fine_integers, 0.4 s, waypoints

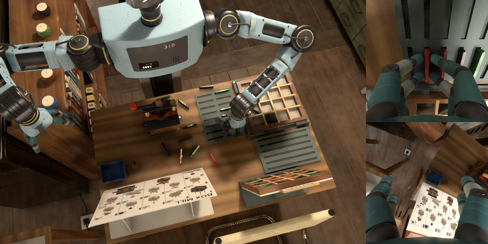R 286 -394 353, 0 0 -100, -50 87 0, 112, tips 19 -66 131, 19 66 131, -19 66 131, -19 -66 131. L 297 257 19, 0 0 -100, -100 1 0, 10, tips 18 13 131, 19 -13 131, -19 -13 131, -19 13 131. Base. Camera 686 -37 1232, -35 6 -93, 23 97 -2
28568,-39390,35308,8078,-30356,-3,11170,1858,-6587,13115,1857,6571,13121,-1857,6571,13121,-1857,-6575,13119,29662,25699,1890,-22072,22321,-9,953,1837,1280,13132,1857,-1293,13136,-1857,-1264,13120,-1857,1252,13095,0,0,0

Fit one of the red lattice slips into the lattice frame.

28566,-39412,35297,8077,-30358,1,11170,1858,-6583,13117,1857,6567,13123,-1857,6567,13122,-1857,-6567,13123,29686,25694,1724,-22068,22316,-18,0,1837,680,13132,1857,-693,13136,-1857,-764,13120,-1857,752,13095,-13,12,1
